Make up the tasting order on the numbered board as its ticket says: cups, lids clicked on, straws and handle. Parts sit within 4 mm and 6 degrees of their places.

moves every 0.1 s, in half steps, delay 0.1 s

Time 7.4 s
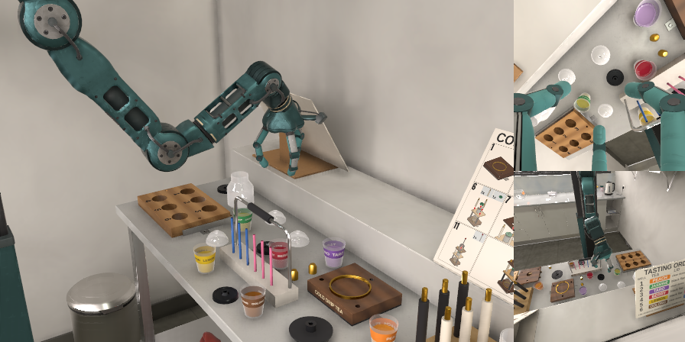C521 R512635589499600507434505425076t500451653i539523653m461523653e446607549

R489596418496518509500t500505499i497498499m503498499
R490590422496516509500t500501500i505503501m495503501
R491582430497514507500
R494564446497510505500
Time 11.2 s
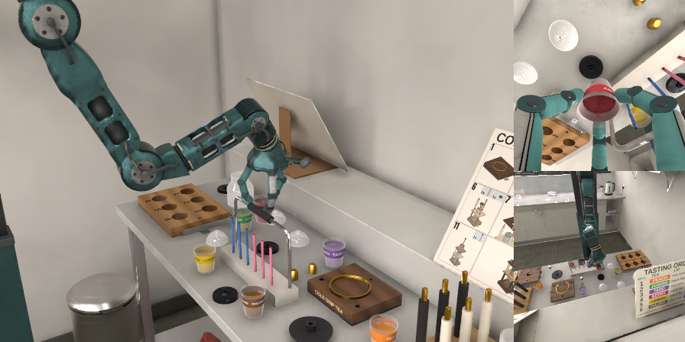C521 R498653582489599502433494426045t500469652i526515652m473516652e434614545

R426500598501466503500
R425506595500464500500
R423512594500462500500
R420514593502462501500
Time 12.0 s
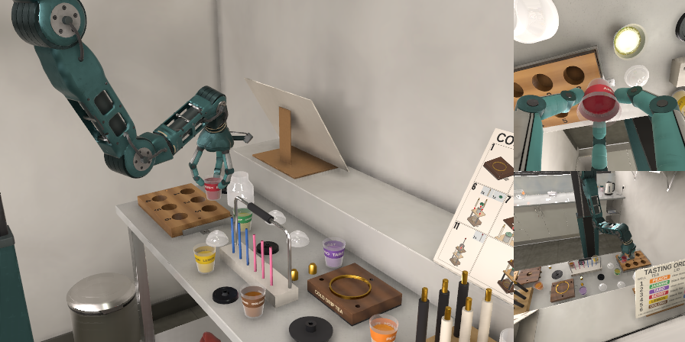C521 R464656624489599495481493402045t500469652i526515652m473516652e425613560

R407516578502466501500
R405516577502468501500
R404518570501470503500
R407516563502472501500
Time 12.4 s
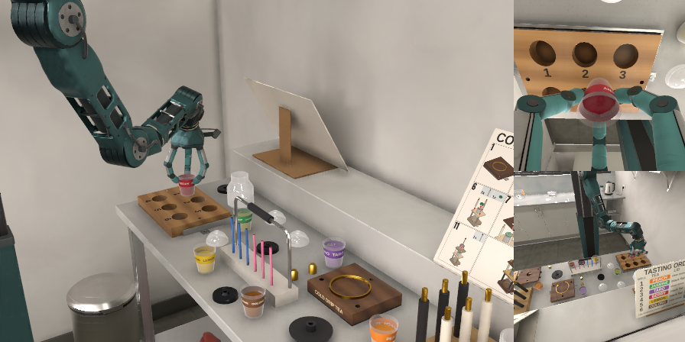C521 R443659641491599492507493401045t500469652i526515652m473516652e421610569

R417514556502476501500
R437510541502484501500
R457506526502492501500
R479502512502496501500
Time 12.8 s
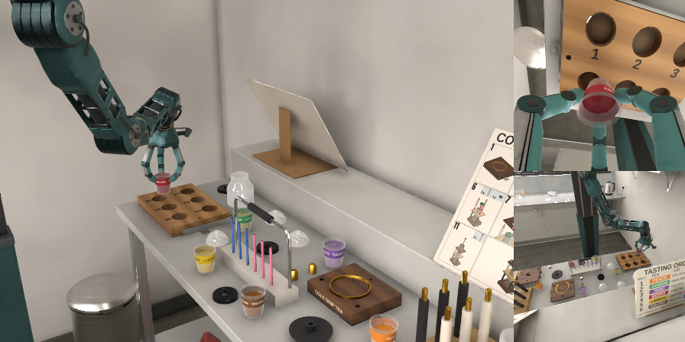C521 R425663653492599491525493403045t500469652i526515652m473516652e416606578

hold
hold
hold
hold
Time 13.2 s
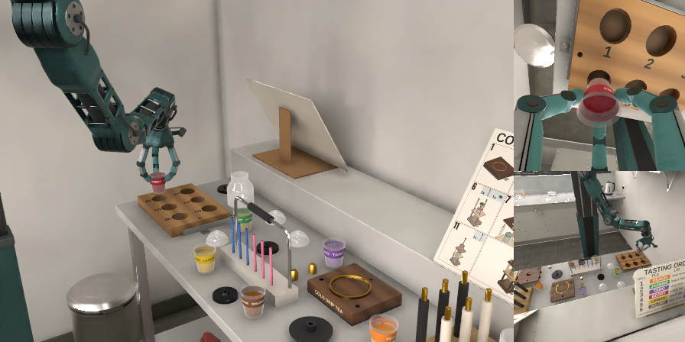C521 R423663655492599491527494404045t500469652i526515652m473516652e415606579

R500500500
hold
hold
hold
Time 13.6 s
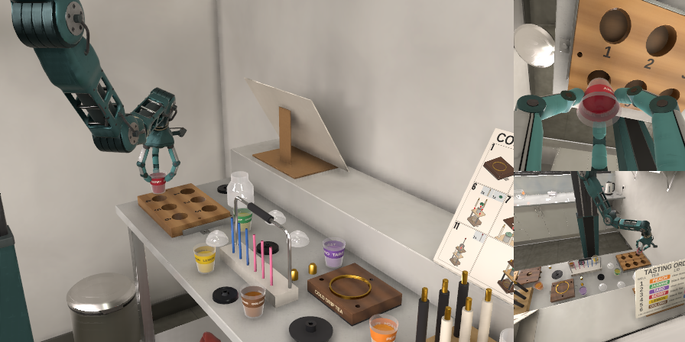C521 R423663655492599491527494404045t500469652i526515652m473516652e415606579

R498516499
R497532501501500498500
R497538501
R500534500
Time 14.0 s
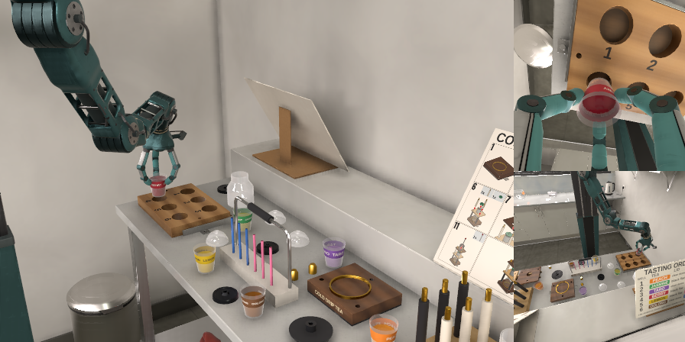C521 R422667655492599492527494404045t500469652i526515652m473516652e415606579

R500532500
R501528498
R501516498
hold
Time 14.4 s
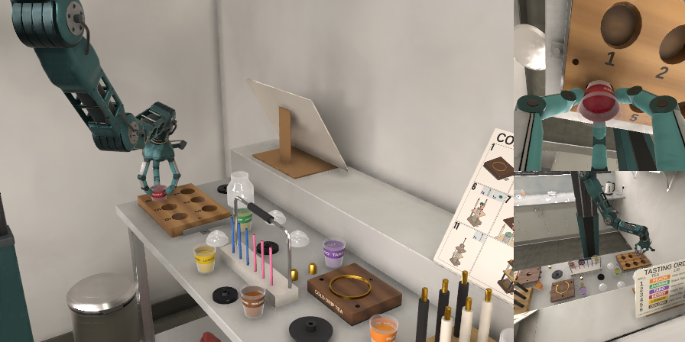C521 R422674655492599492527494404045t500469652i526515652m473516652e415606580

hold
Rt500505499i492496497m508496498
Rt500502499i497498499m503499499
Rt500499500i501500500m499500500
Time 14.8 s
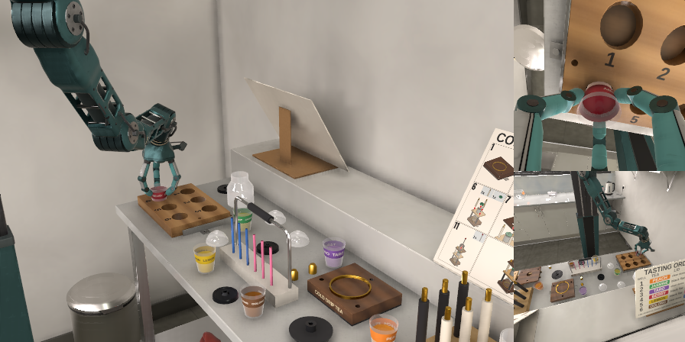C521 R422674655492599492527494404045t500469652i526515652m473516652e415606580

Rt500499500i501501500m499501500
Rt500498500i502501500m499501500
Rt500498500i502501500m498501500
Rt500494500i506503500m495503500
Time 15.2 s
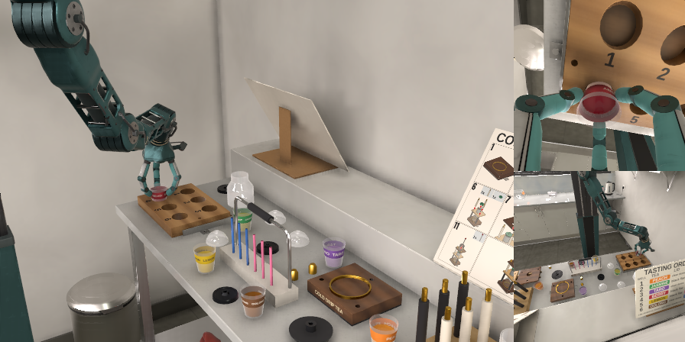C521 R422674655492599492527494404049t500467652i528516652m471517652e415606579

Rt500490500i509505500m491505500
Rt500491501
Ri506503501
hold
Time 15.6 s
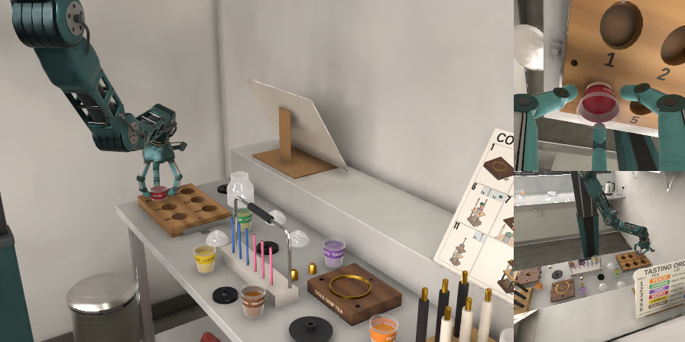C521 R422674655492599492527494404066t500458652i535520652m464521652e415606579

Rt500499500m499501501
hold
hold
R500496500
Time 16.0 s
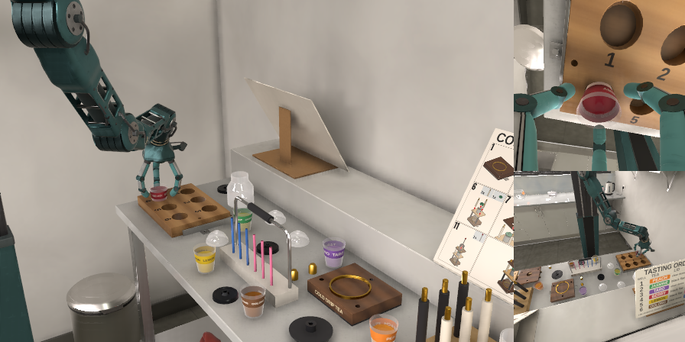C521 R422674655492599492527494404072t500456653i538522653m462522653e415606579

R501480498
R503464493500502500500
R513456473501508498500
R524456447501514498500
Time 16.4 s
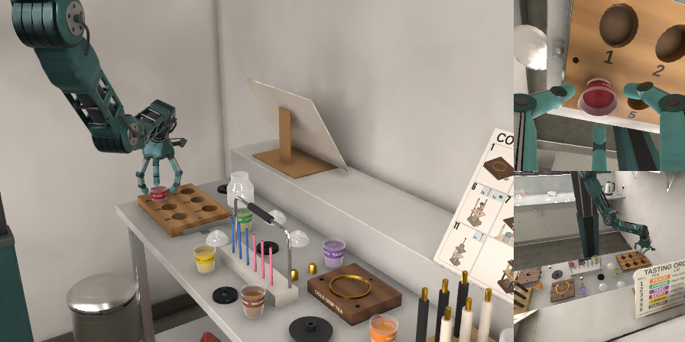C521 R423670654492599492526494404072t500456653i538522653m462522653e415607578

R536468417501520498500
R545478398501528498500
R548488388501534498500
R548496388501538498500
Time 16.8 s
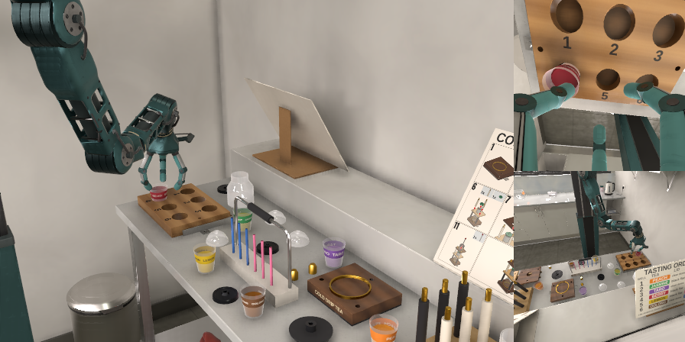C521 R430663638493600495511496401072t500456653i538522653m462522653e413615562

R548504388499540497500
R549506388500540496500
R549508388500540496500
R549508388498542495500
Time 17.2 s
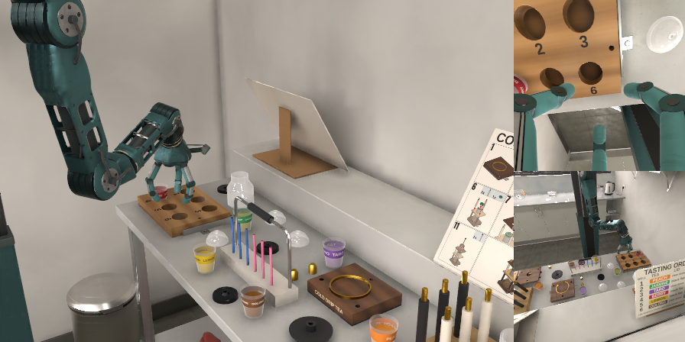C521 R440662614494600499482498402072t500456653i538522653m462522653e408620542

R549508388498542495500
R549510388498540495500
R549512388498538495500
R549512390498536495500
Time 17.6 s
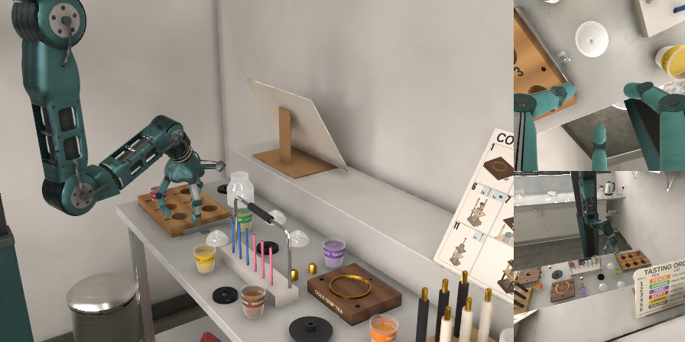C521 R451664590496600500453499412072t500456653i538522653m462522653e399621529

R545512398498532495500
R540512408497526497500
R530512430497518497500
R520510452496512498500
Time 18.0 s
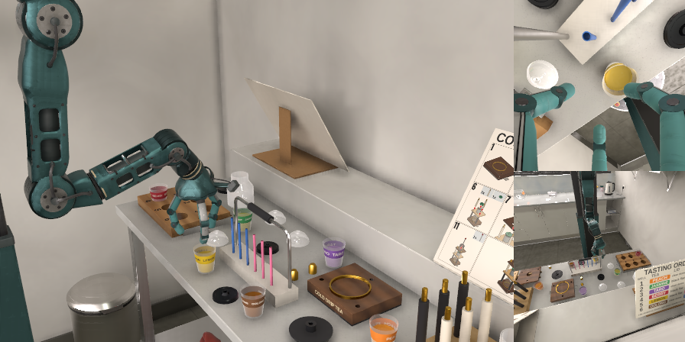C521 R461666568499600501433500425072t500456653i538522653m462522653e391620527

R511506476
R505502494
hold
hold
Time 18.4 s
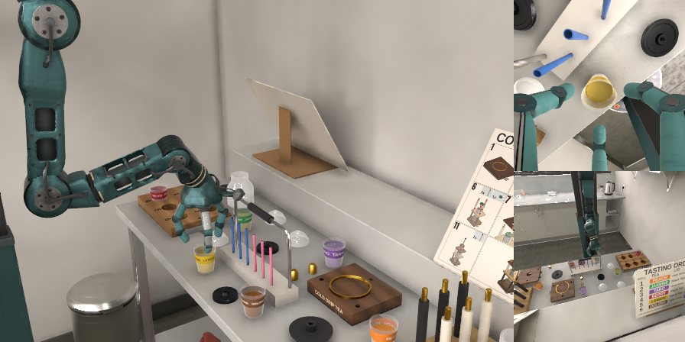C521 R463668561500600500429500429072t500456653i538522653m462522653e389620528

R500516500
R500532500
R500536500
R500532500501500498500
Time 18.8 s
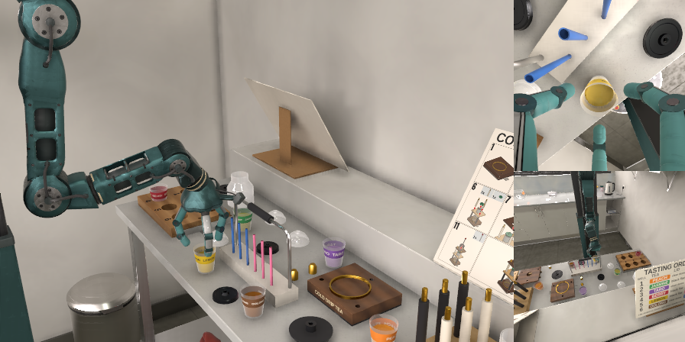C521 R463671561500600499430499429072t500456652i538522653m462522653e389620528

R500518500
R500506500
hold
hold
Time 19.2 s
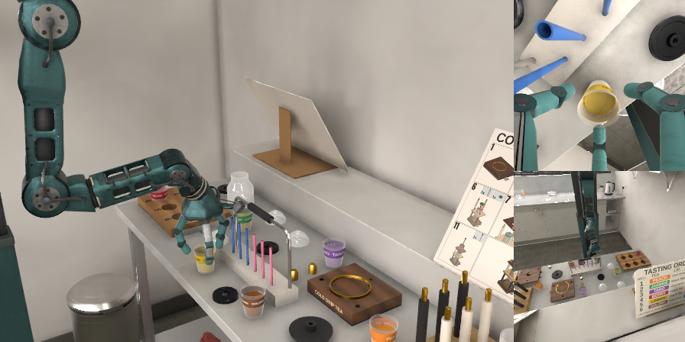C521 R463675561500600500430500429072t500456653i538522653m462522653e389620527

Rt500503500i497498500m503498500
Rt500508500i492496500m508496500
Rt500512500i489494500m511494500
Rt500512500i489494500m511494500
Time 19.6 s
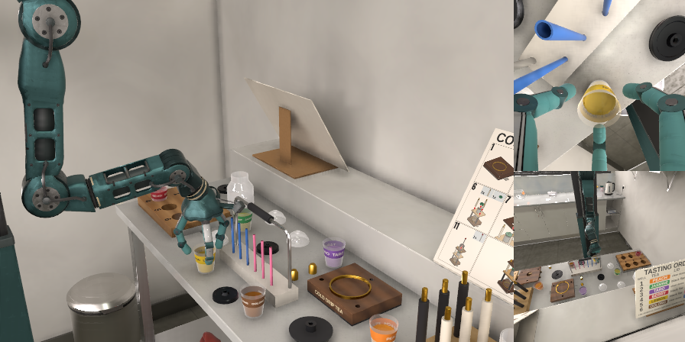C521 R463675562500600500430500429067t500459653i536521653m464521653e388620527

Rt500503500i496498499m504498499
Rt500506498i492495497m508495497
Rt500508497i489493495m512493495
Rt500509497
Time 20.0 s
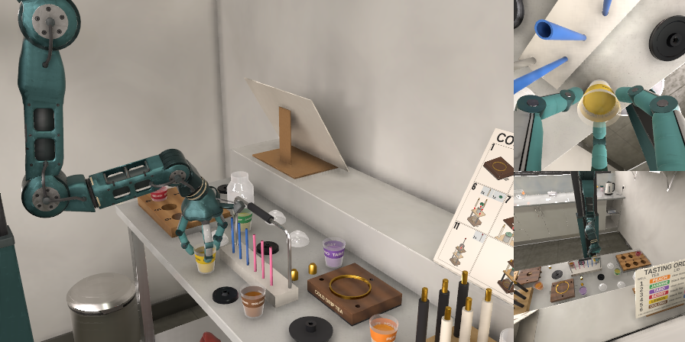C521 R463675562500600500430500429048t500467652i528516652m472516652e388620527

R500498500
R497490507500498500500i490494497
R492480518500496500500m510494497
R482476544500490500500
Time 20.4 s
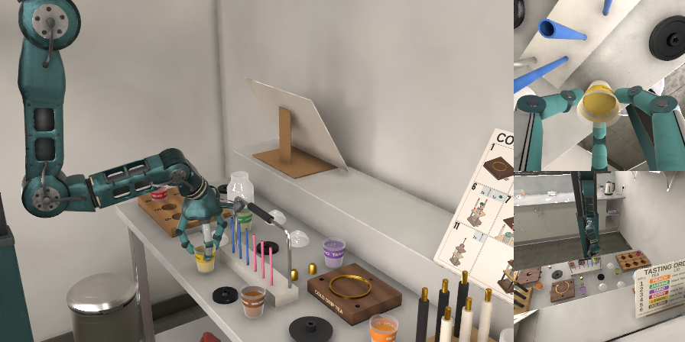C521 R463675562500600500430500429046t500469652i526515652m473516652e388620527

R472476571500484500500
R463476595500476500500
R456476610501468503500
R453474615501464503500
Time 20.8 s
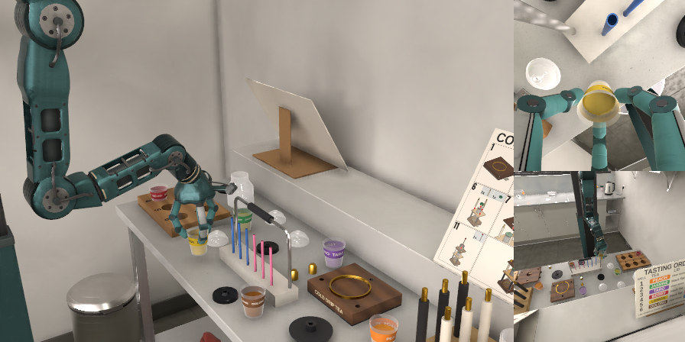C521 R457669576501600499439500421046t500469652i526515652m473516652e393620525

R453476615502462501500
R453480617502460501500
R453480617501460503500
R453484617501462503500
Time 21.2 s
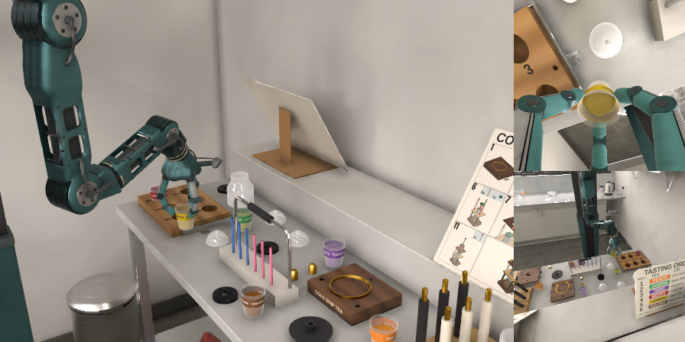C521 R447664602501600499464500407045t500469652i526515652m473516652e403621533

R453488617502464501500
R456496610502468501500
R461502599502472501500
R470508574502480501500
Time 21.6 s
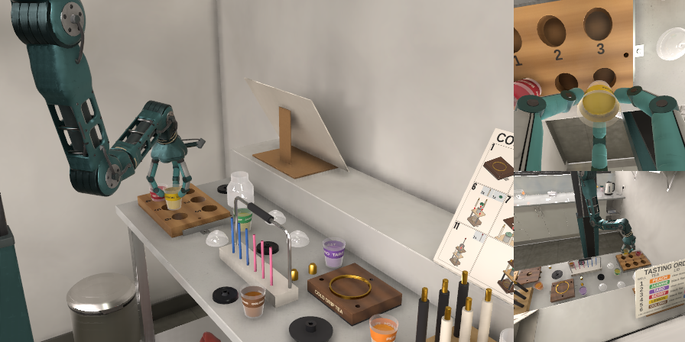C521 R437662627501600499490499401045t500469652i526515652m473516652e410619550

R482510549502488501500
R494508523
R499502506
hold
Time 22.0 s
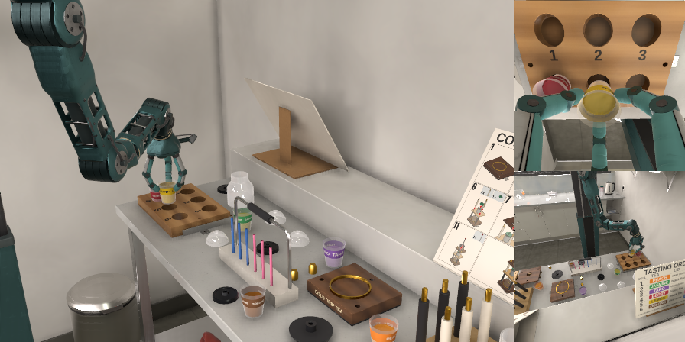C521 R432664639501600499500499400045t500469652i526515652m473516652e411616559

hold
hold
hold
Ri491494497m510493497
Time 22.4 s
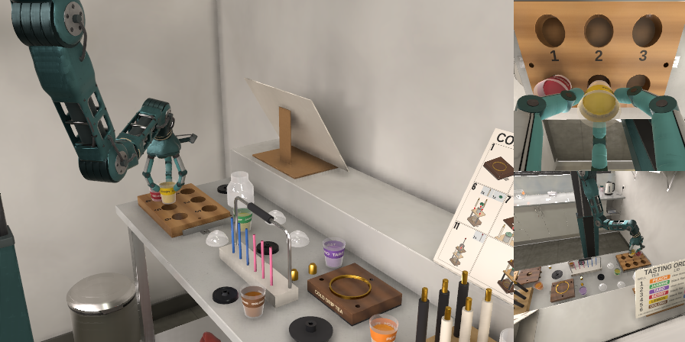C521 R432664639500600500500500400045t500469652i526515652m473516652e411616559

Ri491494497m509493497
Ri491494497m509493497
Ri491493497m509493496
R500510500i491493497m509493496
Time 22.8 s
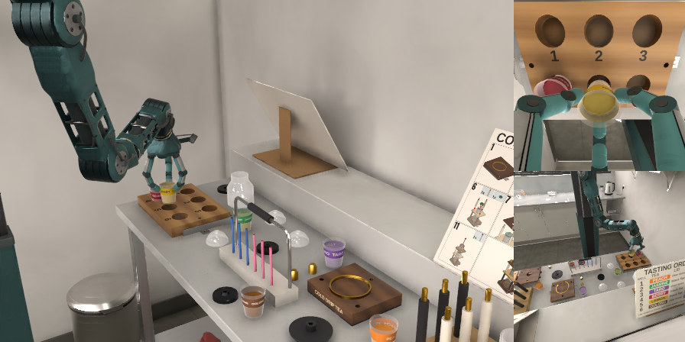C521 R432664639500600500500500400046t500469652i526515652m473516652e411616559

R499524502i491493497m509493496
R498532499i491493497m509493497
R500532500i491493497m509493497
R500528500i491493497m509493497
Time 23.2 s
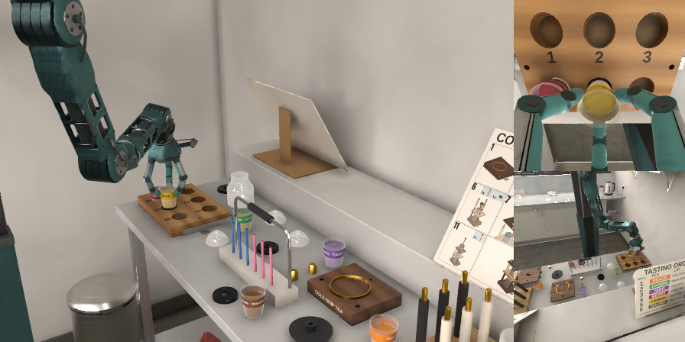C521 R432668639500600500500500400045t500469652i526515652m473515652e411616559

R500526500i491493496m509493496
R498518499i491493496m509493496
R500506500i491493496m509493496
Ri491493497m509493497
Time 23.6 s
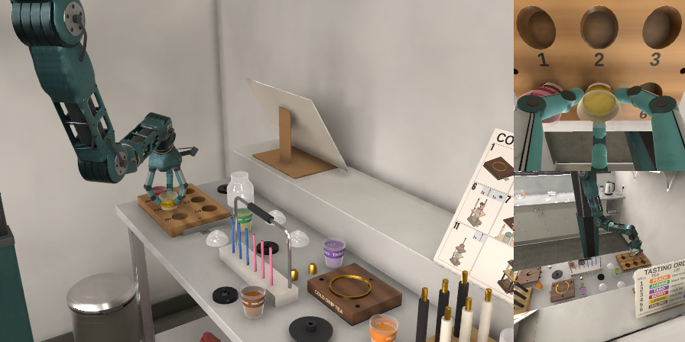C521 R432674639500600500500500400045t500469652i526515652m473515652e411616559

Ri491493497m509493497
Ri491493497m509493497
Ri491493497m509492497
Ri491493497m509492497
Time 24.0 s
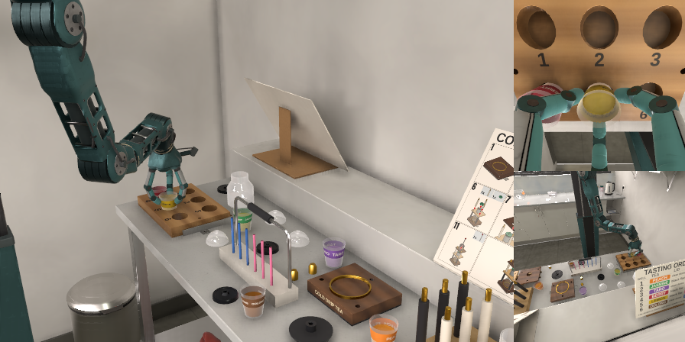C521 R432674639500600500500500400045t500469652i526515652m473516652e411616558

Rt500504499i496496498m505496498
Rt500501500i499500500m500500499
Rt500499500i501500500m499500500
Rt500498500i501501500m499501500
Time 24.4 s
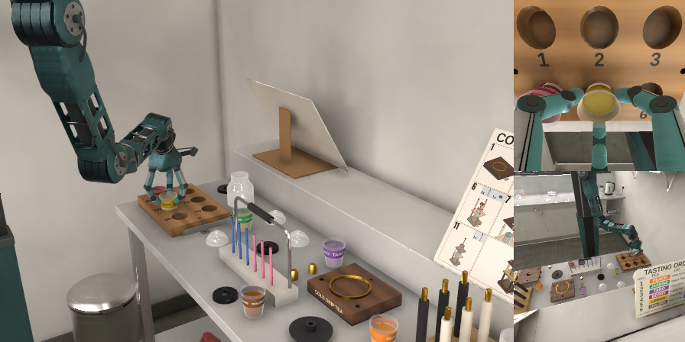C521 R432674639500600500500500400047t500469652i527516652m473516652e411616558

Rt500497500i502501500m499501500
Rt500497500i502501500m498501500
Rt500492500i508505500m492505500
Rt500491500i509505500m491505500
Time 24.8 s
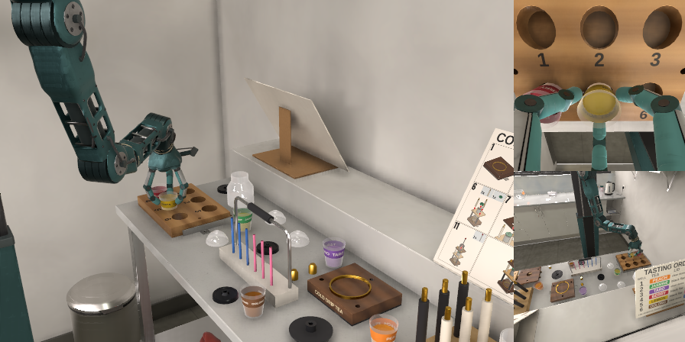C521 R432674639500600500500500400052t500466652i529517652m471517652e411616558

Rt500492500
hold
Ri502501500
hold
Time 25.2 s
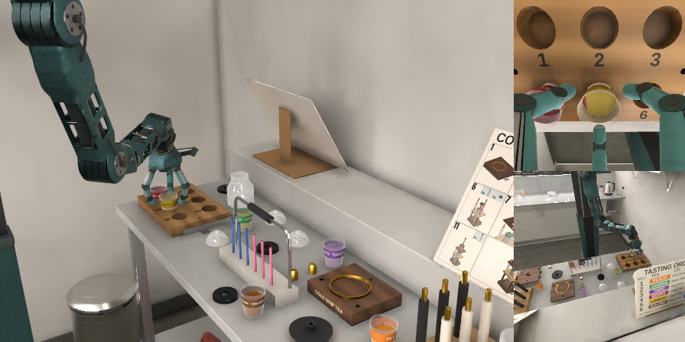C521 R432674639500600500500500400071t500456652i537522652m462522652e411616558

hold
hold
R500492500
R501476498
